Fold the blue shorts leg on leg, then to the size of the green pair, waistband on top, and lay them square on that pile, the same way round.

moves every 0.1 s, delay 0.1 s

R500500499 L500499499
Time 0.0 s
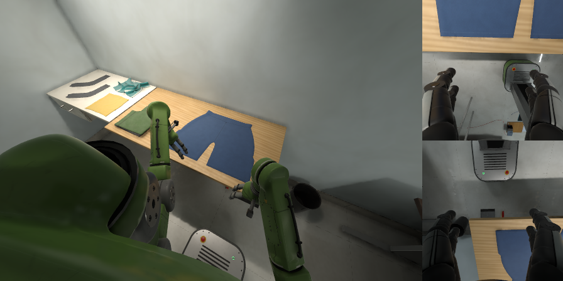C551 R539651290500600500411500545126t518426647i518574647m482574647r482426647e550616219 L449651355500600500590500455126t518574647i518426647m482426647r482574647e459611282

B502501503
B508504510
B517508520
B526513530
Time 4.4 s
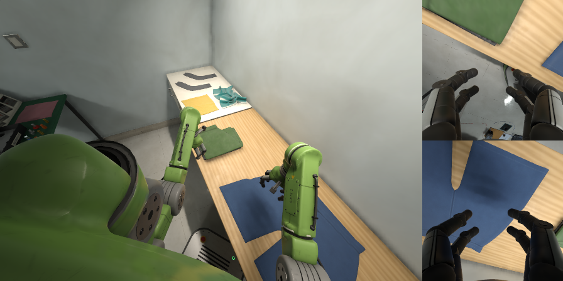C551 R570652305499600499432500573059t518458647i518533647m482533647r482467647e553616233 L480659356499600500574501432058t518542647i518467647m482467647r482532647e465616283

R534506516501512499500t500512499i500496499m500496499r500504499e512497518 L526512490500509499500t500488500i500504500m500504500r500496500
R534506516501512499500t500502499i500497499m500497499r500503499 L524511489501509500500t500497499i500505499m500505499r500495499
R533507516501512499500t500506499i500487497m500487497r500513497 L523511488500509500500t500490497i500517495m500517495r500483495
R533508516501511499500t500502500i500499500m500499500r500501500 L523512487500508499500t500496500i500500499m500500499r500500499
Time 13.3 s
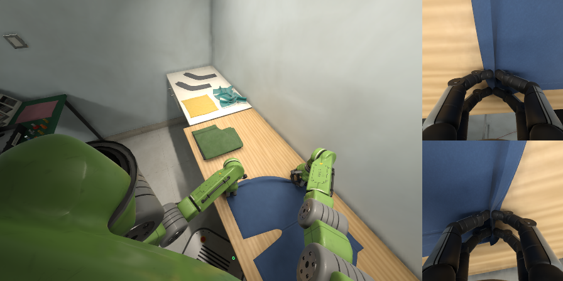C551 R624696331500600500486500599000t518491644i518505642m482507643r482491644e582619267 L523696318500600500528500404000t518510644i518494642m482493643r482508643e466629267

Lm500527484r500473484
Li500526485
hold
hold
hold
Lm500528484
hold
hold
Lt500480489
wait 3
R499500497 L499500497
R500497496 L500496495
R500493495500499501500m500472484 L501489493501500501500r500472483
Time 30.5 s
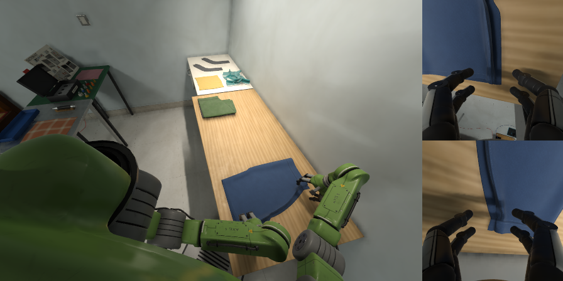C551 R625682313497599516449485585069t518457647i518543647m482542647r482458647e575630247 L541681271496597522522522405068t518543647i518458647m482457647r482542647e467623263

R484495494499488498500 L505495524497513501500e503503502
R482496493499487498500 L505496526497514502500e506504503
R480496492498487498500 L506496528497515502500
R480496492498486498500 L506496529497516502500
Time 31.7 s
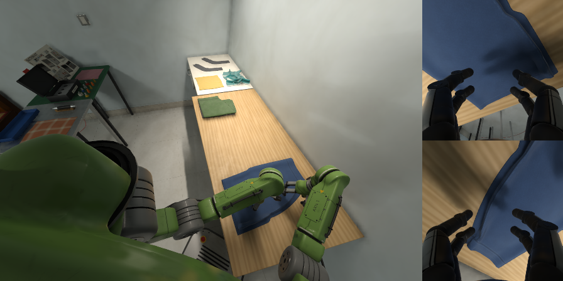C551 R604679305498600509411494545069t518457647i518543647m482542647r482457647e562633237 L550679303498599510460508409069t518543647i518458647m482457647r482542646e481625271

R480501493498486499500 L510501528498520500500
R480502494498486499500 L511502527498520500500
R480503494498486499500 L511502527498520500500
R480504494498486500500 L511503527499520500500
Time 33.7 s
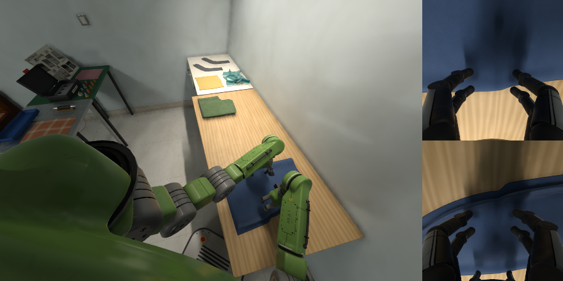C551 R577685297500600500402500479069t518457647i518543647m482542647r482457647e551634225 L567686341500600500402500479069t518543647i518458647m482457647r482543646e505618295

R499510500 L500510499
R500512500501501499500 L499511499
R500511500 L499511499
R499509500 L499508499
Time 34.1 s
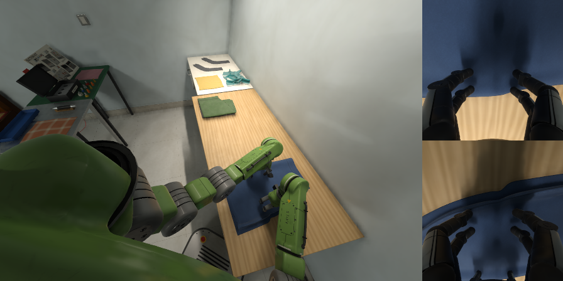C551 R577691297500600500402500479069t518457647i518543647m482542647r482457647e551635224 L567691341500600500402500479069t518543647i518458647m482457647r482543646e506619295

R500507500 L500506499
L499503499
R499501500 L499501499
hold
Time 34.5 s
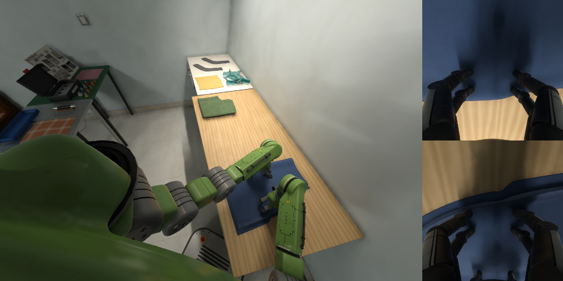C551 R577693297500600500402500480069t518457647i518543647m482542647r482457647e551636224 L567693341500600500402500479069t518543647i518458647m482457647r482543646e506620295

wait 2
R499501499 L499501500
R499502499 L499503500
R500503499 L499504499
R500503499 L499503499
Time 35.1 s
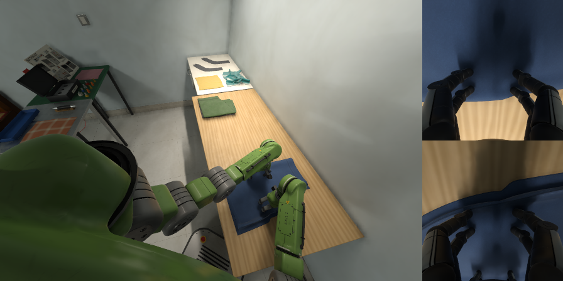C551 R577694297500600500402500479069t518457647i518543647m482542647r482457647e551636224 L567694341500600500402500479069t518543647i518458647m482457647r482543646e506620296

R499503499 L499502499
R499503500 L499503500i500499500
R499504500 L499503499
L499503499500500501500
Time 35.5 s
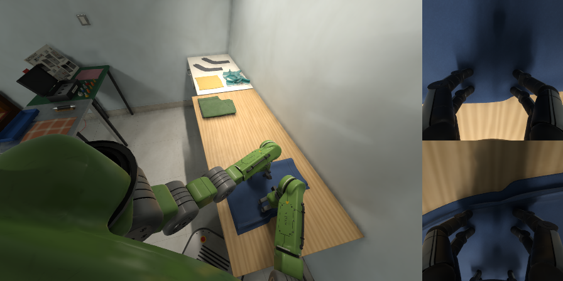C551 R577695297500600500402500479069t518457647i518543647m482543647r482457647e551637224 L568695341500600500402500479069t518543647i518458647m482457647r482542646e506620296

R500502499m500501500
hold
Rt500499500 L499504499i500498500
Lm500499500r500501501
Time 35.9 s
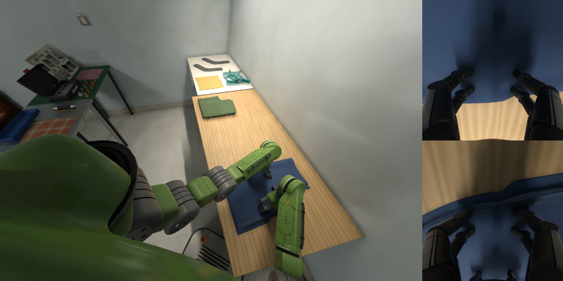C551 R577695298500600501402500479070t518457647i518543647m482543647r482457647e552637225 L568695342500600500402500479069t518543647i518458647m482458647r482543646e507620296

Rt500499499 L498504499
Li500497500
hold
Li500497500r500501500
Rt500502501i500497500m500498500r500502500 Lt500497500i500500501m500501500r500498500
R499503499t500506500i500492499m500492499r500508499 Lt500494499i500508499m500508499r500492499
Rt500511499i500484498m500484498r500516498 Lt500488499i500517498m500517498r500483498
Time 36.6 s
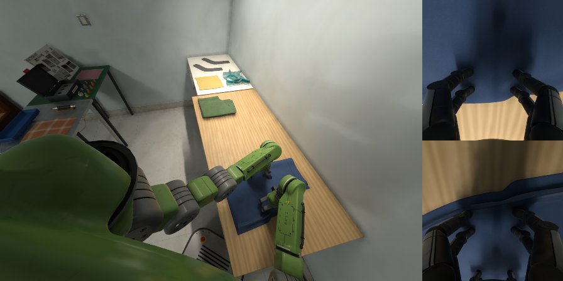C551 R577695298500600501402500479069t518458646i518543647m482542646r482458647e552637225 L568695342500600500402500479068t518542647i518459646m482458646r482542647e507619297

Rt500515498i500479497m500479497r500521497 Lt500485498i500522497m500522497r500478497
Rt500511499i500485498m500485498r500515498 Lt500489499i500515498m500515498r500485498
Rt500507500i500492500m500492500r500508500 Lt500493499i500508499m500509499r500492499
Rt500504501 L498503499i500503501m500503501r500497501
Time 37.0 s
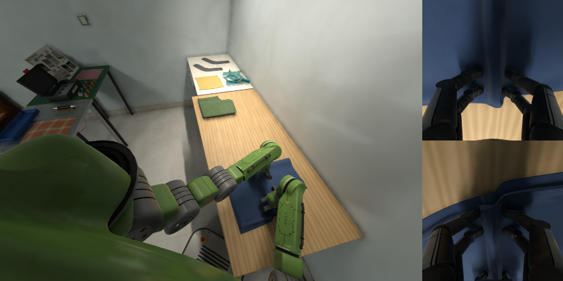C551 R577696297500600500402500479036t518472645i518525644m482524644r482476644e551637225 L568696341500600500402500479035t518528645i518477644m482476644r482524644e507620296

Ri500499501m500499501r500500501 Lt500498501i500501502m500501502r500500501
R499502499i500500501m500500501 Lt500499501i500500501m500500501
Rt500499500i500503501m500503501r500497501 Lt500502501i500496501m500497501r500503501
Rt500493500i500508501m500508501r500491501 Lt500506501i500491501m500491501r500509501
R499503499t500490500i500511501m500512501r500488501 Lt500509500i500487501m500487501r500512501
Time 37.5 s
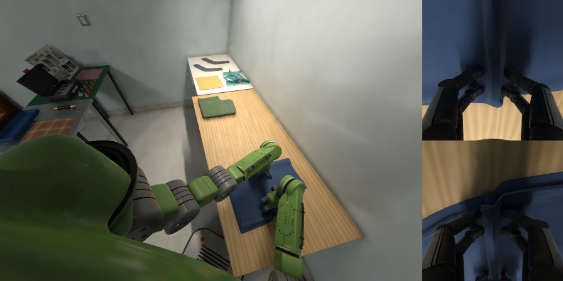C551 R577695298501600501402501479034t518474646i518524645m482524645r482476645e552637225 L568696342500600500402500479033t518527646i518477645m482477645r482524645e507619297

Rt500491501i500512501m500512501r500488501 Lt500509500i500487501m500487501r500512501
Rt500493501i500511501m500511501r500490501 Lt500508501i500488502m500488501r500510501
Rt500495501i500509501m500509501r500492501 Li500490501m500490501r500508501
R499503499i500507501m500507501r500493501 L498503498t500504501i500491501
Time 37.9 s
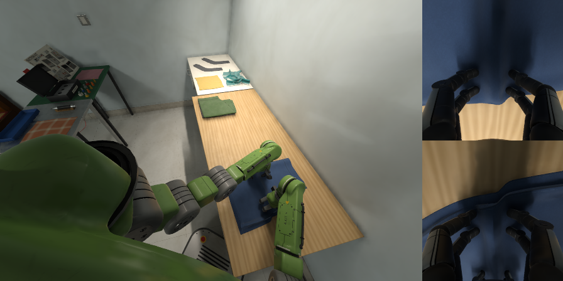C551 R577695298500600501402501479052t518465646i518533646m482533646r482467646e552637225 L568695342500600500402500479051t518535646i518468645m482467646r482533646e507619297

Rt500501500i500501501m500501501r500499501 Lt500499500i500498501m500499501r500500501
R499502499t500507499i500491499m500490499r500510499 Lt500493499i500510499m500510499r500490499
Rt500516496i500477495m500477495r500523495 Lt500483497i500525495m500524495r500476495
Rt500524494i500466490m500466490r500534490 Lt500474493i500536488m500536488r500464488
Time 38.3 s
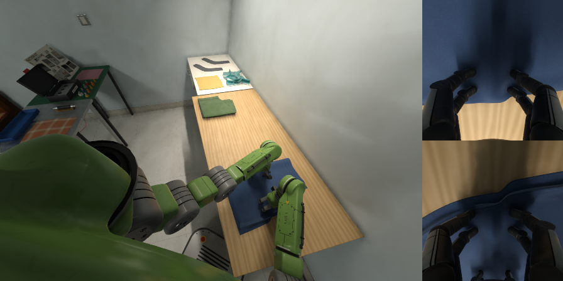C551 R577695298500600501402500479055t518464647i518535646m482535646r482465646e552637225 L568695342500600500402500479056t518536647i518465646m482464646r482535647e507620297

Ri500476493m500476493r500524493 Lt500480495i500527492m500527492r500473492
R499501500t500509499i500491499m500490499r500510499 Lt500490498i500511498m500511498r500489497
R499501499t500502501i500501503m500499502r500501502 L498501499t500498502i500500503m500504502r500497502
Rt500500502i500503503m500502503r500499502 L498502499t500500502i500498503m500501502r500500502
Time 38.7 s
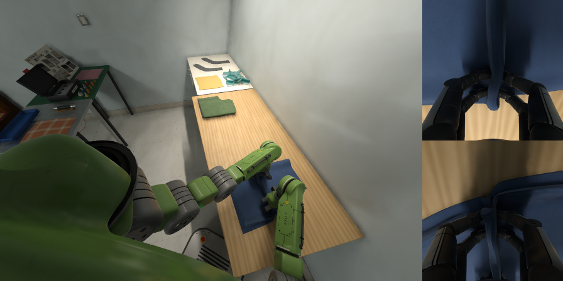C551 R577696297500600500402500480010t518483642i518510640m482511641r482489641e551637224 L568696341500600500402500479008t518515642i518491640m482487641r482512641e507620296

R499502499i500503503m500503503r500498502 L498503499t500501502i500497503m500500502r500500502
Rt500499502i500503503m500503503r500497502 L498504499m500499501r500500501
Ri500503502m500503502 Lt500501501i500497502m500498501r500501501
R499503499 Li500497502m500497502r500501501
Ri500503501m500503501r500498501 Lt500502501i500497502r500502501
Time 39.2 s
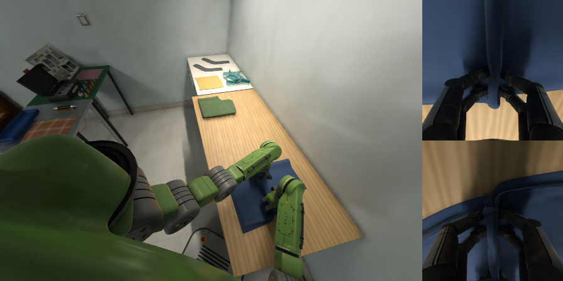C551 R577696298501600501402501480014t518483645i518513644m482513645r482486644e552637225 L568696342500600500402500479012t518516645i518488644m482486644r482514645e507619297

Rt500496502i500506502m500506502r500494502 Lt500505502i500494502m500494502r500505502
Rt500491502i500512502m500512502r500488502 Lt500510502i500488502m500489502r500511502
R499503499t500487501i500515502m500516502r500485502 Lt500513502i500484502m500485502r500514502
R500503499t500488501i500514502m500515502r500486502 Lt500512501i500485502m500486502r500513501
R500503499t500490500i500513501m500513501r500488501 Lt500510501i500487502m500488502r500511501
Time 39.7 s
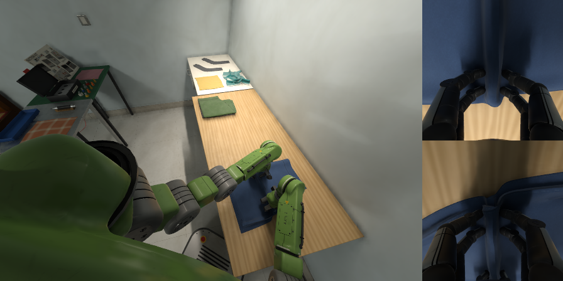C551 R577695298501600501402501480027t518477646i518521645m482520646r482479646e552637225 L568696342500600500402500479027t518523646i518480645m482479645r482522646e507619297

Rt500494501i500511501m500511501r500491501 L498504499t500507500i500489501m500490501r500509500
Rt500496501i500509501m500509501r500492501 Lt500505500i500490501m500491501
R499503498t500500501i500502501m500502501r500499501 Lt500499500i500497501m500497501r500500501
Rt500504499i500494499m500494499r500507499 Lt500493499i500510499m500510499r500490499
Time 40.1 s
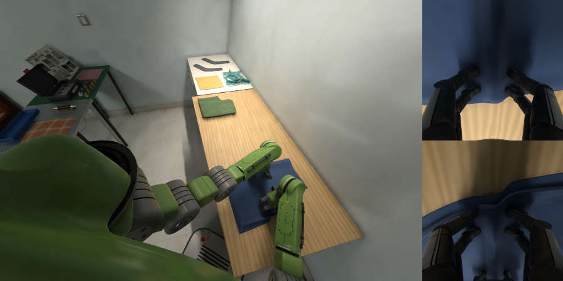C551 R577695298500600501402501479046t518468647i518530646m482530646r482469646e552637225 L568695342500600500402500479046t518532646i518470646m482470646r482532646e507619297

Rt500515496i500479495m500479495r500521494 L498503498t500483496i500524493m500524493r500476493
R499502499t500524492i500467488m500467488r500534487 Lt500475492i500535486m500536486r500465486
R499502499t500523492i500469487m500469487r500531487 L498503499t500479493i500527489m500528488r500473489
Rt500513497i500484495m500483494r500516495 Lt500491498i500511497m500513496r500487497
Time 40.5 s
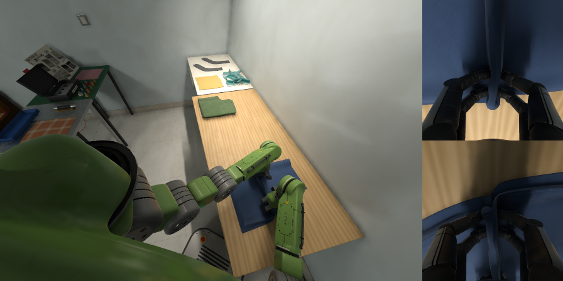C551 R577696297500600500402500479007t518485642i518508640m482510641r482490640e551637224 L567696341500600500402500479005t518514642i518493640m482490641r482512641e507620296

Rt500505500i500495501m500492499r500508500 L499502499t500497500i500503501m500507499r500493500
R499502499t500502501i500499502m500496501r500504501 L499503499t500499501i500500502m500504501r500497501
Ri500500502m500498501r500503501 Lt500500501i500499502m500502501r500499501
Rt500501501i500501502m500499501r500501501 L498504499t500501501i500498502m500500501r500500501
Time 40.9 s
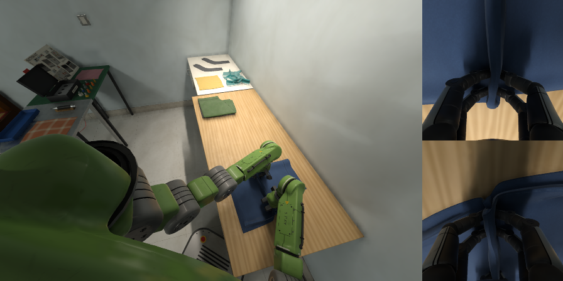C551 R577696298501600501402501480008t518485644i518509643m482511644r482489644e552637225 L568696342500600500402500479008t518515644i518490643m482488644r482513643e507619297

Rt500500501i500502502m500500501r500501501 Lt500502502i500497502r500501502
Rt500498501i500504502m500503501r500498501 Lt500503502i500495502m500497501r500503502
R499502499t500494501i500509502m500508501r500492501 Lt500506502i500491503m500492502r500506502
Rt500492502i500512502m500511502r500489502 Lt500508502i500489503m500489503r500508502
Rt500492502i500511502m500511502r500489502 Lt500508502i500489503m500490503r500509502
Rt500493502i500510502m500510502r500490502 Lt500507502i500489502m500490502r500508502
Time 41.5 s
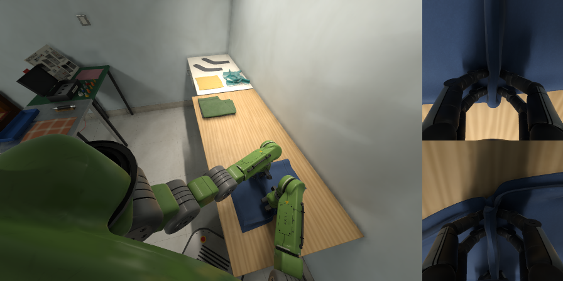C551 R577695298501600501402501480018t518482645i518516645m482516645r482484645e552637225 L568696342500600500402500479017t518518645i518485645m482484645r482517645e507619297

Ri500508502m500508502 L498504499t500506502i500490502m500491502r500507502
Rt501495500i500507501m500507501r500493501 Lt500505501i500490502m500491502r500506501
R500503499t501500500i500502501m500501501r500499501 Lt500502500i500496501m500496501r500502500
Rt500506499i500494499m500494499r500507499 Lt500495499i500506499m500506499r500493499
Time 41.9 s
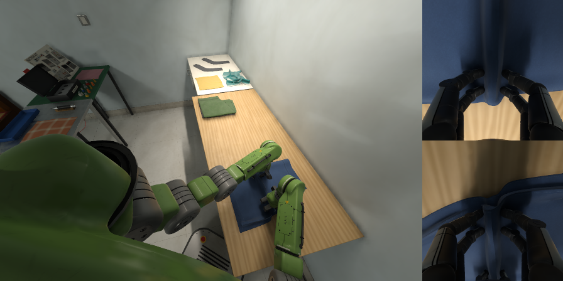C551 R577695298501600501402501480031t518476647i518523646m482523646r482476646e552637225 L568695342500600500402500479030t518523647i518477646m482477646r482523646e507619297

R499502499t500514496i500482494m500482494r500518494 L498504498t500488496i500516495m500516495r500484495
Rt500520492i500472488m500473488r500528488 Lt500481493i500525490m500525490r500475490
Rt500518493i500476489m500476489r500524489 L498503499t500481492i500526488m500526488r500474488
Rt500510497i500487496m500486495r500513495 Lt500488496i500516494m500518493r500482493
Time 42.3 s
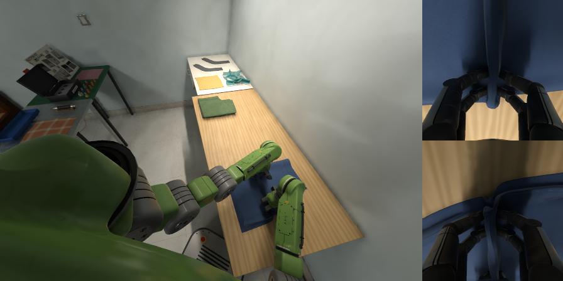C551 R577696298500600500402500479006t519487643i518509642m482510642r482490642e551637225 L568696341500600500402500479007t518513643i518490642m482488643r482512643e507619296

R499501499t500506499i500493499m500492498r500508498 L498502499t500492498i500510497m500513496r500487496
Rt500504500i500496500m500495500r500505500 Lt500495499i500506499m500509498r500491498
R500502499t500502500i500499501m500498501r500502501 L498504499t500497500i500504500m500506499r500494499
R500503499t500501500i500500501m500499501r500501501 Lt500499501i500501501m500503500r500497500
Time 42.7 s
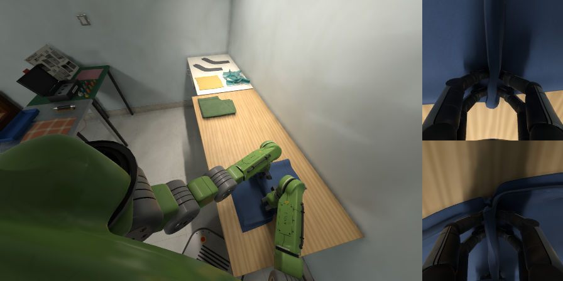C551 R577696298500600500402501479005t519488644i518509643m482510643r482490643e551637225 L568696341500600500402500479005t518512644i518491643m482489644r482511643e507619296

Rt500501500i500501501m500500501r500500501 Lt500500501i500500501m500502500r500498500
Rt500500501i500501502m500501501r500499501 Li500499501m500501501r500499501
Ri500502502m500501501 L498505499t500500501i500499501m500501501r500499501
R499503499t500499501i500502501m500502501r500498501 Lt500501501i500498501m500500501r500500501
R499503499i500502501m500502501r500498501 L498505499t500503501i500496502m500497501r500503501
Rt500498501i500503501m500503501r500497501 Lt500499500i500502500m500503500r500497500
R499502499 Lt500495498i500508498m500508497r500492497
Rt500498501i500503502m500503502r500497502 L497504499t500492497i500511496m500511496r500488496
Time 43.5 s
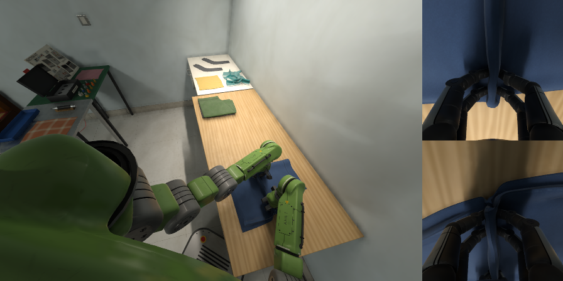C551 R577695298501600501402501480009t519487646i518512645m482512645r482488645e552637225 L568696342500600500402500479009t518513646i518488645m482487645r482513645e507619297

Rt500500501i500500502m500500502r500500502 Lt500491496i500512495m500514494r500486494
Rt500505499i500493498m500493498r500507498 L498504499t500485493i500520490m500522489r500478489
Rt500513495i500483493m500483493r500517493 Lt500482492i500524488m500526487r500474487
Rt500515493i500480490m500480490r500520490 Lt500482491i500524487m500526486r500474486
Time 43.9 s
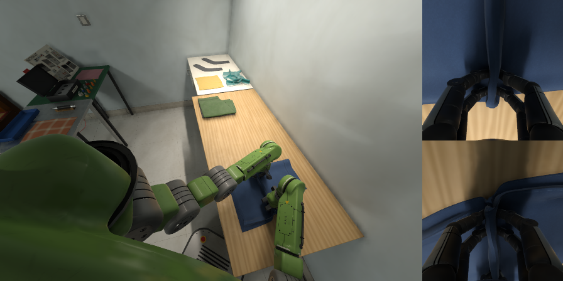C551 R577695298501600501402501479007t519488646i518511646m482511646r482489646e552637225 L568696342500600500402500479004t518512645i518491644m482489644r482511644e507619297

Rr500519491 Lt500480490i500526485m500528484r500471484
Rt500516492i500478489m500478489r500522489 Lt500479488i500528483m500530482r500469482
Rt500519490i500474485m500474485r500526485 Li500529483m500531482
Rt500523487i500469481m500469481r500531481 Lt500479489
Rr500532480 L498504499
Rt500523487i500468481m500468481
R500503499
hold
L499505499
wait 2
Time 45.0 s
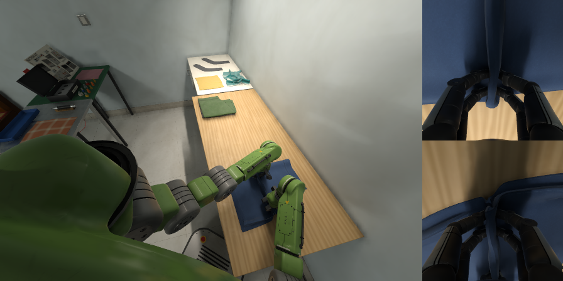C551 R577695298500600501402500479003t519490645i518509645m482510645r482491645e552637225 L568696342500600500402500479003t518511645i518491644m482489644r482511644e507619297

R500502499 L498504499
R500498499e500495500 L498500499e499497499
R500490499e500487500 L499492499e499489500
R500481499e500481500 L499482499e499481500
R499473499e500478501 L499473499e499477499
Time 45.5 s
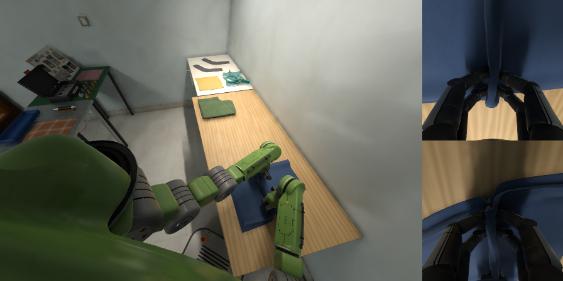C551 R577696297500600500402500479003t519490645i518509645m482510645r482491645e551637224 L567697341499600500402499479003t518511645i518491644m482489644r482511644e507620296

R498472499e500476501 L498472499e499477500
R498474499e501476502 L498474499e500476501
R499476499e501477502 L499476500e501475501
R500478500e501478502 L500478500e501476501
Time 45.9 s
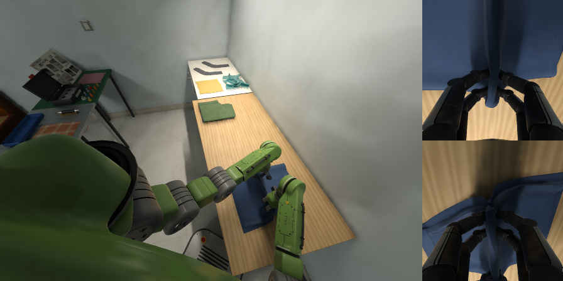C551 R577695297500600500402500479003t519490645i518509645m482509645r482491645e551638224 L567696341500600500402500479003t518511645i518491644m482489644r482511644e506621296

R500484500e500479501 L499484500e501478501
hold
hold
L499499499
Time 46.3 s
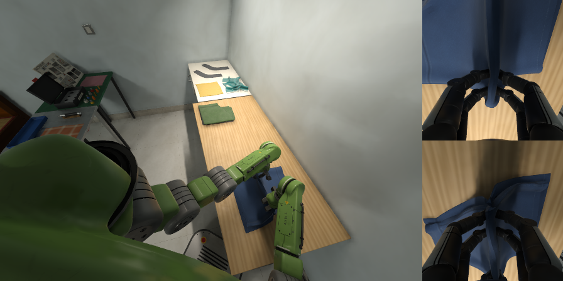C551 R577697297500600500402500480003t519490645i518509645m482509645r482491645e551637224 L567698341499600500402499479003t518511645i518491644m482489644r482511644e507620296

hold
hold
R499497499500499500500 L499496499
R499494499499499500500 L499492500
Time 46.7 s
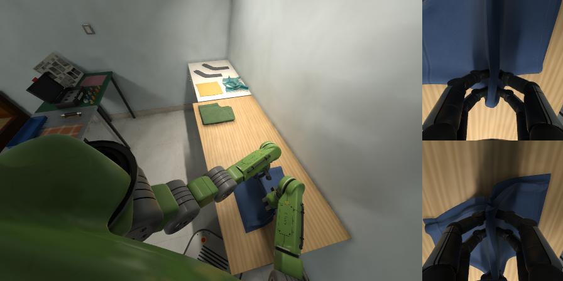C551 R577696297500600500402500479003t519490645i518509645m482509645r482491645e551637224 L567697341499600500402499479003t518511645i518491644m482489644r482511644e507620296

R499491499 L499489500
R499490499 L498489500500499500500
R499488499 L498487499
R499486499 L499485500
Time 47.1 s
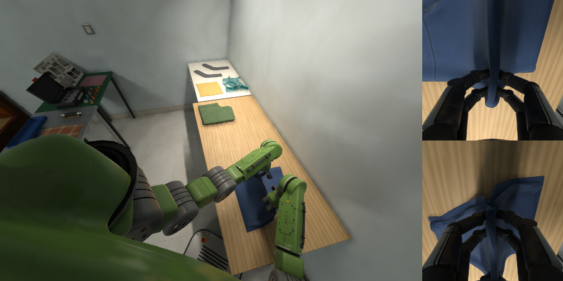C551 R577693297500600500402500479003t519490645i518509645m482509645r482491645e551636224 L567693341500600500402500478003t518511645i518491644m482489644r482511644e506619296

R498484499 L499483500
R499482500 L499482500
R499480500 L499480500500500499500
R499478500 L498478500
